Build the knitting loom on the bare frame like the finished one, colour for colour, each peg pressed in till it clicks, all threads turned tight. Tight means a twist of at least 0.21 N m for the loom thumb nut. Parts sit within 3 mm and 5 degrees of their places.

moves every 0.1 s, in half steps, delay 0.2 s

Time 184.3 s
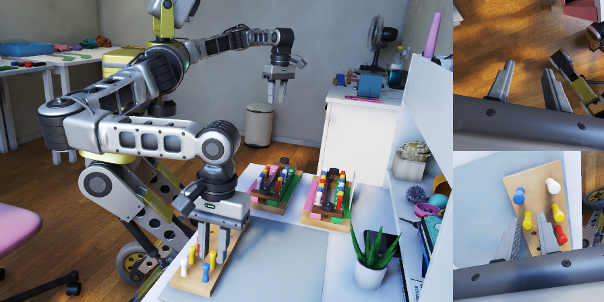C521 R504600382500600500406500535024e435546403 L551566562500600500419500441039e518517625

hold
R500502500
hold
R500500500500500500477
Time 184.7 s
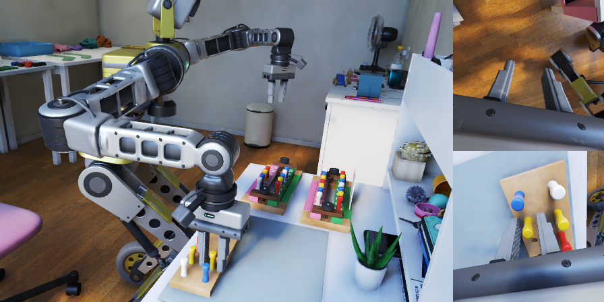C521 R504603382500600500406500535024e435547403 L551566562500600500419500441039e518517625

hold
hold
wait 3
R500476500
R502450504
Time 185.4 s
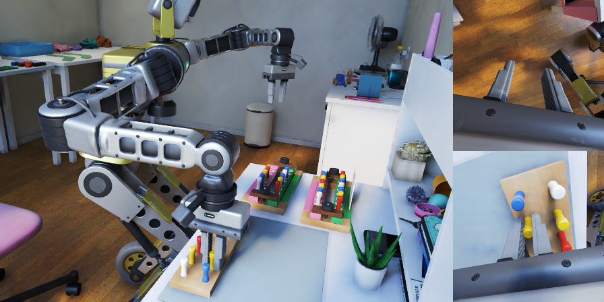C521 R504603382500600500406500535012e435547403 L551566562500600500419500441039e518517625

R511440530e507500497
R520444558e512504496
R529462580
R532484594
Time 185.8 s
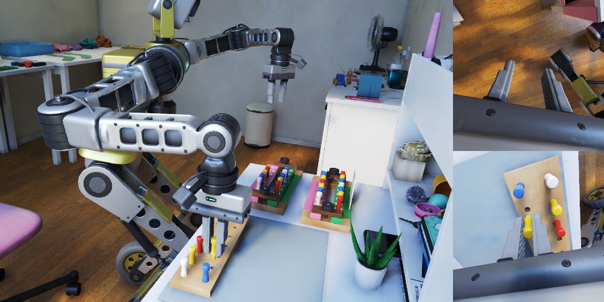C521 R505595384500600500406500535012e436546403 L551566562500600500419500441039e518518625

R533496599
R534496600e541490487
R534494600e549486486
R536494599e561480487
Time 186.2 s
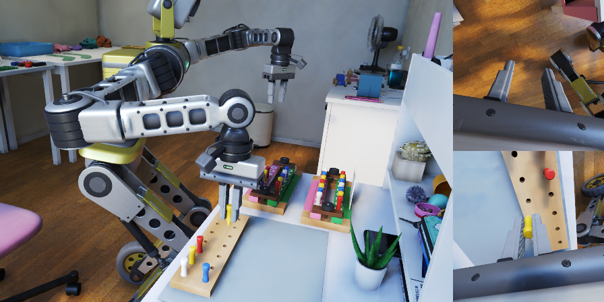C521 R512589403500600500406500535012e440544401 L551566562500600500419500441039e518517625

R536496599e568472487
R534494600e577470491
R534494600
R534494600
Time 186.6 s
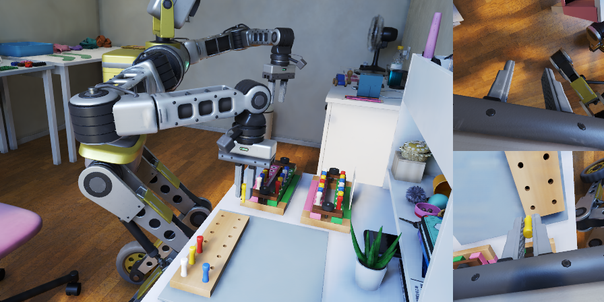C521 R520588425500600500406500535012e453540398 L551566562500600500419500441039e518517625

R534496600
R534494600
R536494599
R536494599
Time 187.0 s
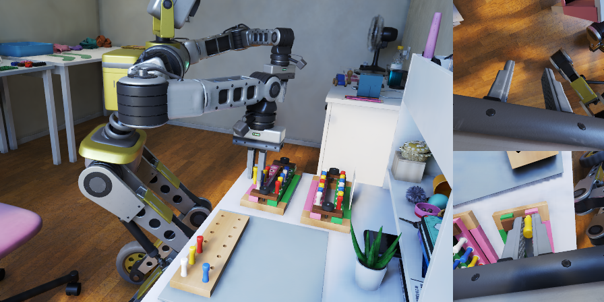C521 R527587447500600500406500535012e474531398 L551566562500600500419500441039e518517625

R536494599e603460555
R534496597
R530510585
R524526566
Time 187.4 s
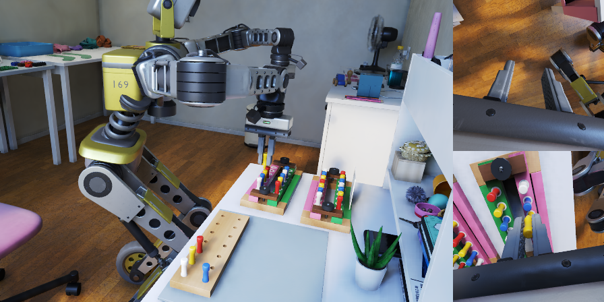C521 R535586468500600500406500535012e498523407 L551566562500600500419500441039e518517625

R513536536
R505534511
R498522499
hold
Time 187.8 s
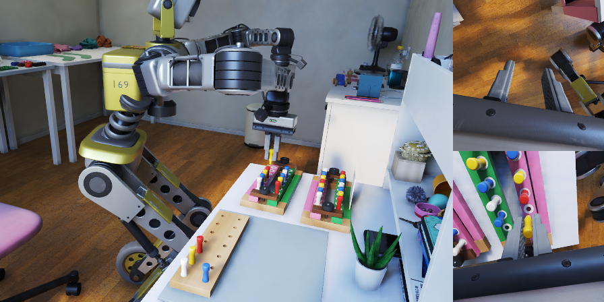C521 R540590483500600500406500535012e512521418 L551566562500600500419500441039e518517625

hold
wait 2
R501508498
R501518498
R501522498
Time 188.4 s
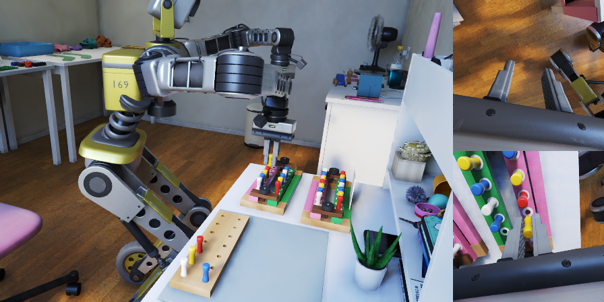C521 R540593483500600500407500535012e512523418 L551566562500600500419500441039e518517625

R500520500
R500516500
R500514500
R500510500
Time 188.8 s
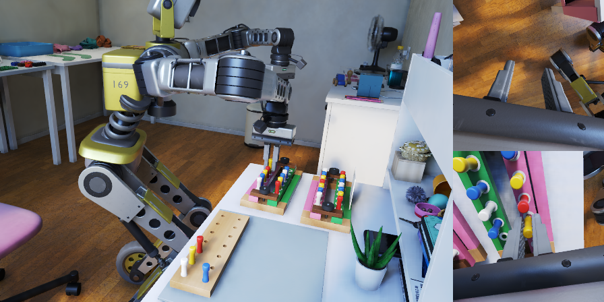C521 R540597482500600500406500535012e513525418 L551566562500600500419500441039e518517625

hold
hold
R501514498
R500522497
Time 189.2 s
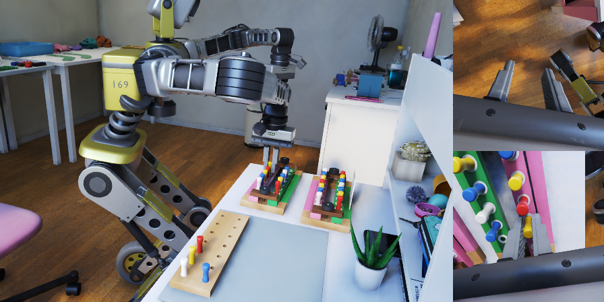C521 R540598483500600500406500535012e513525418 L551566562500600500419500441039e518517625

R500524497e504502505
R498526496
R498520496
R498518496
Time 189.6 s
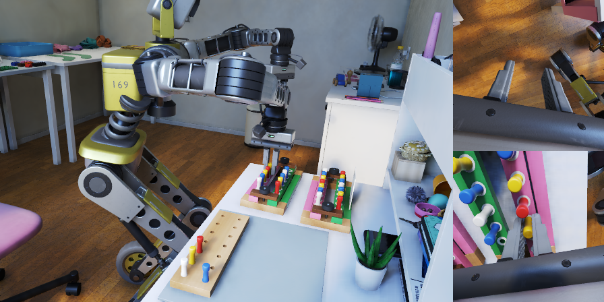C521 R540600483501600500406500535012e513525418 L551566562500600500419500441039e518518625

R500510497
R498500499
hold
R500498500
hold
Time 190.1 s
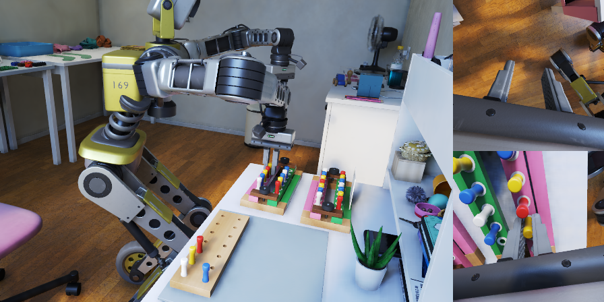C521 R540600482500600501407500535012e513525418 L551566562500600500419500441039e518518625

hold
R500498500500500500512
hold
hold
hold
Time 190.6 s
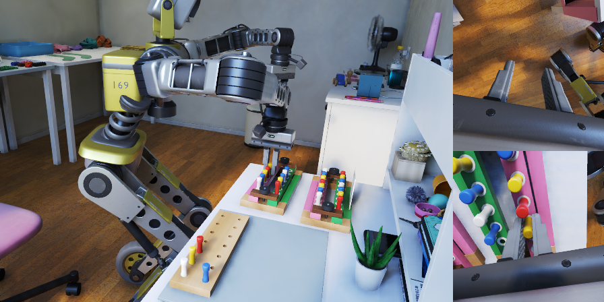C521 R540600482500600500407500535014e513525418 L551566562500600500419500441039e518518625

R500486497
R498462496
R489450478
R475452445
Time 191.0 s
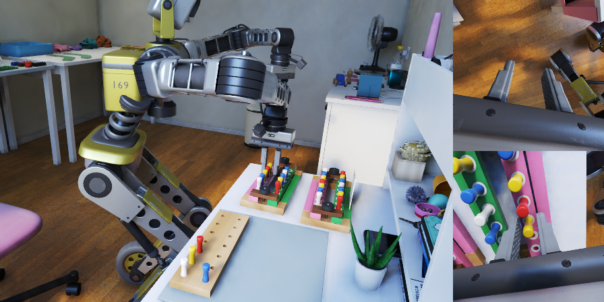C521 R540599482500600500406500535024e513524418 L551566562500600500419500441039e518518625

R463468417
R456488406
R454502399
R454504399
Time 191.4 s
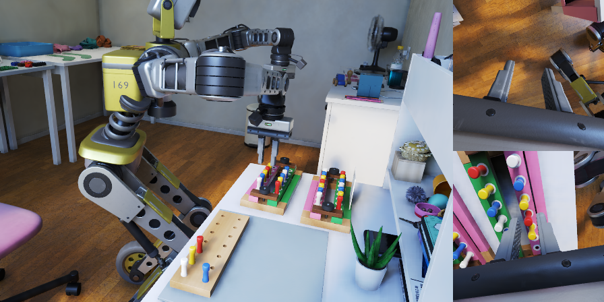C521 R535589472501600501407500536024e501523409 L551566562500600500419500441039e518518625

R454504399
R454504399
R454504399
R454502399
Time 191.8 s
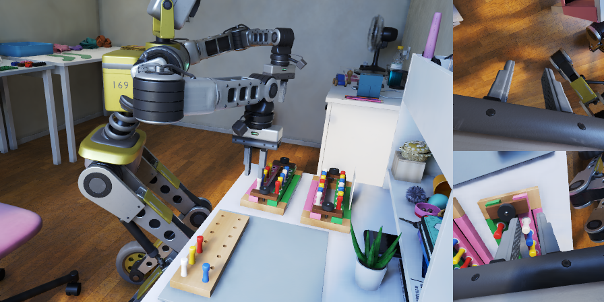C521 R525589450501600501407500535024e474532398 L551566562500600500419500441039e518518625

R454502399e399544514
R454504399e409544521
R455504397e421536525
R455504397e434520524
